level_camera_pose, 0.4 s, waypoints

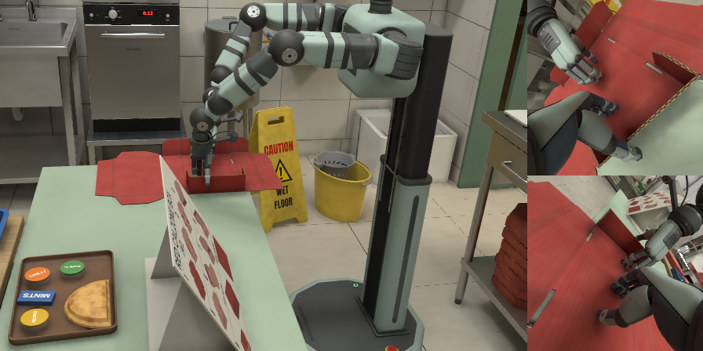R -128 798 1702, -2 100 -1, -14 -1 -99, 39, tips 12 14 105, 17 66 106, 3 66 105, -10 66 102. L -128 785 1555, 8 93 -35, 23 -36 -91, 70, tips 12 5 104, 18 -77 108, 4 -79 105, -10 -80 102. Base. Camera 1674, 2 44 90, 100 -5 0
R468700676498600499486499401039t500500500i500500500m500500500r500500500 L468696639508593465523464409070t500500500i500500500m500500500r500500500 B500500500

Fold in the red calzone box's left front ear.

R468703676499600500486500401039t502499500i500499500 L468700638509593465523463410036t501473500i499504500m500507499r500503500
